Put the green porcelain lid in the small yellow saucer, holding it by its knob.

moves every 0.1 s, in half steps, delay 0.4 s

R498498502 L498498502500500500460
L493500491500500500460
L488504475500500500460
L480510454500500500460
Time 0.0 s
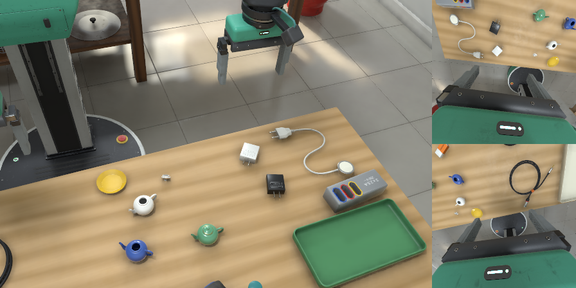C549 R416638354500600501405500470110e325595363 L527632405500600500405500469110e530566499

L474518435500500500460
L469522423500500500471
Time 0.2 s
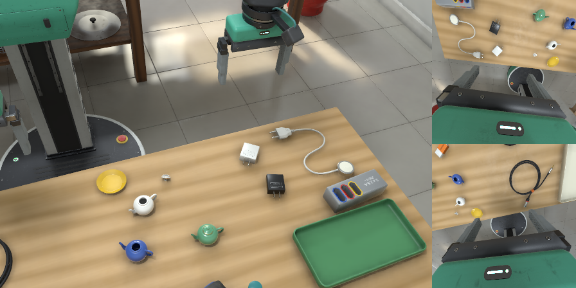C549 R416638354500600501405500470110e325595363 L527632405500600500405500469100e530566499

L468528415
L466532413
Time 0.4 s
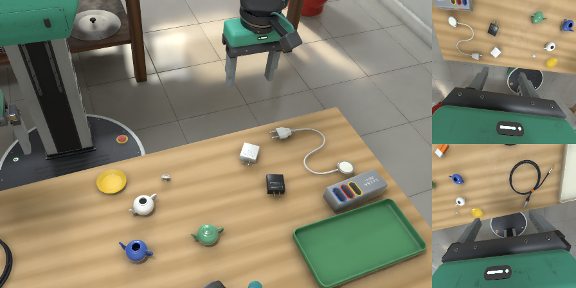C549 R417638354500600501405500470110e325595363 L526633401500600500405500469060e530565495

L464534410e483528400
L466538411e483538402
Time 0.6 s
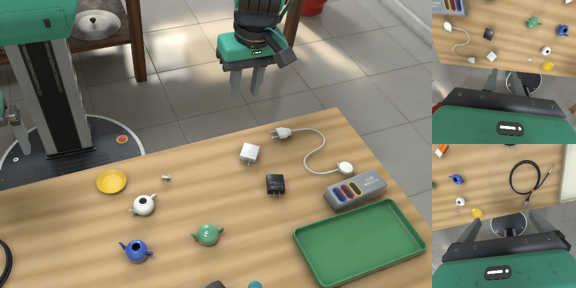C549 R416638354500600501405500470110e325595363 L524634395500600500405500469030e528563487

L470544415e474532405
L471548423
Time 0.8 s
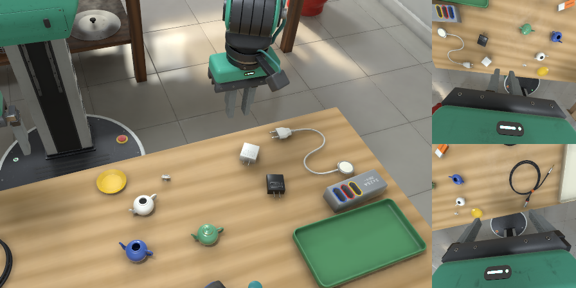C549 R416638354500600501405500470110e325595363 L520639383500600501405500469020e525562477

L474550433e477542422
L480544450e487546441
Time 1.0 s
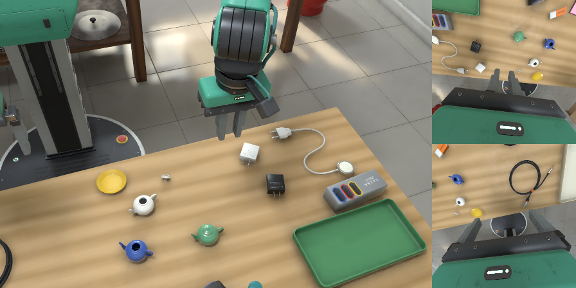C549 R416638354500600501405500470110e325595363 L516643373500600501405500470020e523565466

L487538469e498544460
L493524485e502534478
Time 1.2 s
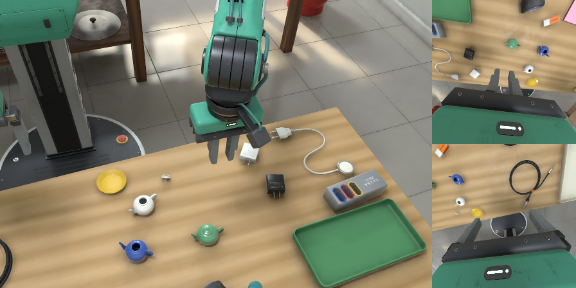C549 R417638354500600501405500470110e325595363 L513647366500600501405500470020e520568456

Le501518488
L498498502
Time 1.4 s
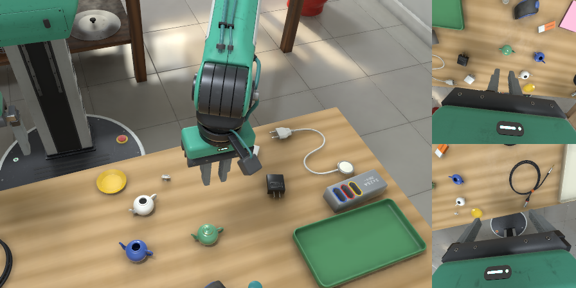C549 R416638354500600501405500470110e325595363 L510654357500600501405500470020e518572448

hold
hold
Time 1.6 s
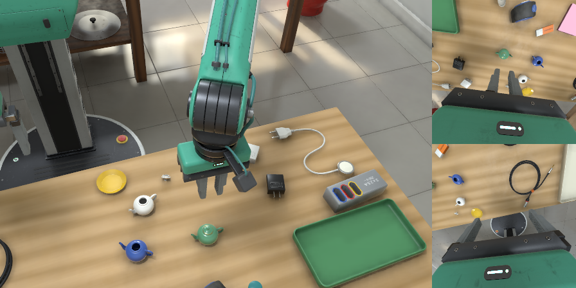C549 R416638354500600501405500470110e325595363 L509658354500600501405500470020e517576444

hold
hold
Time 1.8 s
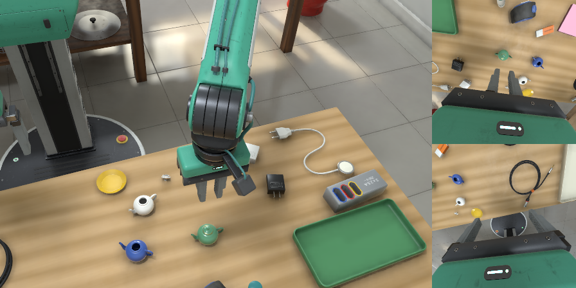C549 R416638354500600501405500470110e325595363 L509659353500600500405500470020e518578443

L498494504
hold
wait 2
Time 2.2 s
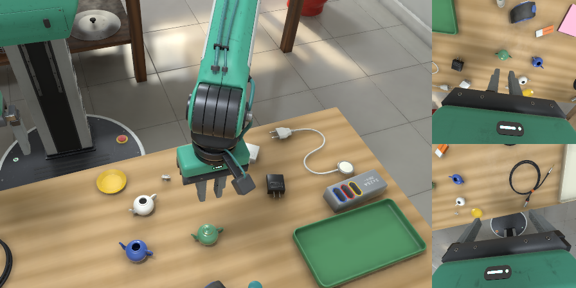C549 R416638354500600501405500470110e325595363 L509659353500600500405500470020e518578443

R498500502 L498500500
R498508502e502514500 L498508502e495516491
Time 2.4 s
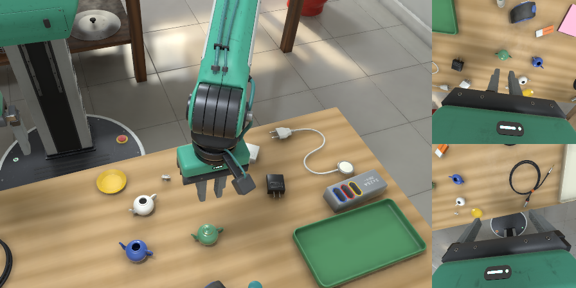C549 R416638354500600501405500470110e325595363 L509658353500600500405500470020e518578443

R498522502e502528500 L496522502e497530492
R498536502e502540498 L496536502e497542492
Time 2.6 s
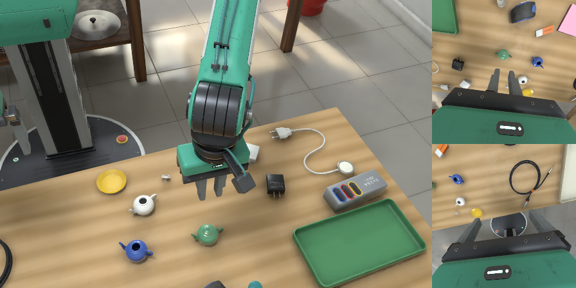C549 R416638354500600501405500470110e325595363 L509658354500600500405500469020e518578444

R498548500e502548498 L498546500e499548492
R496552500e500550498 L500550502e499550490
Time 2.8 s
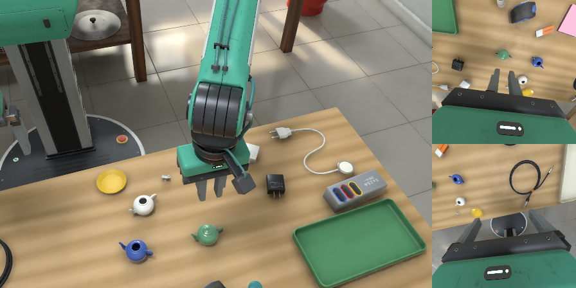C549 R416638354500600501405500470110e325595363 L509659353500600500405500469020e518578443

R498542502e502542498 L500540502e497544492
R498534504e502540500 L498534504e497542494
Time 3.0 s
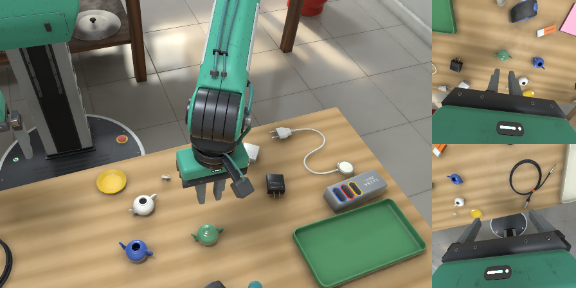C549 R416642354500600501405500470110e325598363 L509662353500600500405500470020e518581443

R498534504e502542500 L496534504e497546494
R498540502e502546500 L498538502e497548492
